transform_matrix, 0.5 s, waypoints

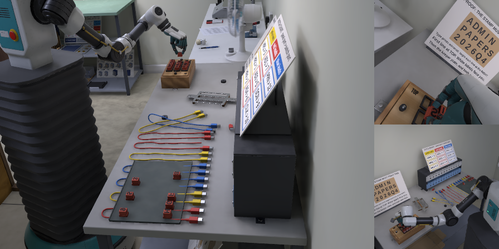R 591 -331 964, 0 0 -100, 39 -92 0, 7, tips 15 31 124, 15 61 125, 7 45 63, -10 43 56, -22 42 51. Base. Camera -988 -1348 1570, 74 47 -48, 51 -86 -7
matrix: 0.922 0.387 0.001 0.591 0.387 -0.922 -0.003 -0.331 0.000 0.004 -1.000 0.964; gripper: 0.007; thumb: 0.015 0.031 0.124; index: 0.015 0.061 0.125; middle: 0.007 0.045 0.063; ring: -0.010 0.043 0.056; little: -0.022 0.042 0.051
base: 0.000 0.000 0.000

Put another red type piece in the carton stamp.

matrix: 0.922 0.388 0.003 0.589 0.388 -0.922 0.000 -0.333 0.003 0.002 -1.000 0.964; gripper: 0.000; thumb: 0.016 0.038 0.122; index: 0.016 0.054 0.123; ring: -0.011 0.042 0.057; little: -0.022 0.042 0.050
base: 0.001 0.002 0.008
